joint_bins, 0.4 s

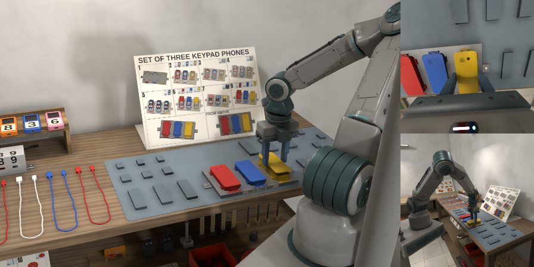R joints -86 -47 -114 125 -60 51 40, 360 -270 48, 0 -1 -100, -48 -88 1, 49. Torso joints 531. Base. Camera -242 778 716, 58 -68 -44, -76 -65 2

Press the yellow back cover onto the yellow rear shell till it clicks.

124 125 122 129 122 124 132 103 128 128 128 128
